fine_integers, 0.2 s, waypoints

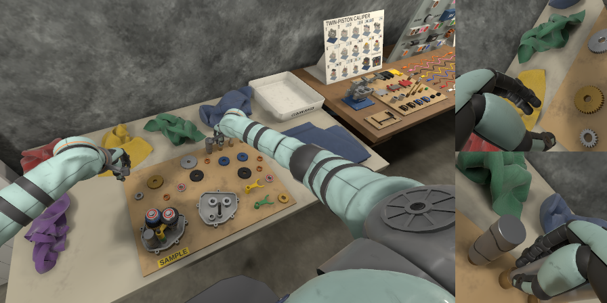R 623 -320 49, 0 0 -100, 99 -14 0, 7, tips 13 28 104, 20 47 106, 5 49 105. L 555 29 161, 0 0 -100, -91 41 0, 33, tips 13 -17 104, 20 -62 106, 6 -62 105. Base. Camera 79 -40 688, 57 -33 -75, -49 -87 1
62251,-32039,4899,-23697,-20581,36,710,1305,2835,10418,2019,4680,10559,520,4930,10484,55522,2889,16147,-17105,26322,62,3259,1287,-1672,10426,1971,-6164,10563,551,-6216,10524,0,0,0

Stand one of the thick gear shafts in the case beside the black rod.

62261,-32059,4952,-23700,-20582,32,0,1351,3822,10125,1936,4255,10409,518,4554,10332,55525,2882,16146,-17102,26319,68,3278,1293,-1593,10448,1969,-6186,10566,545,-6176,10532,16,-10,-1
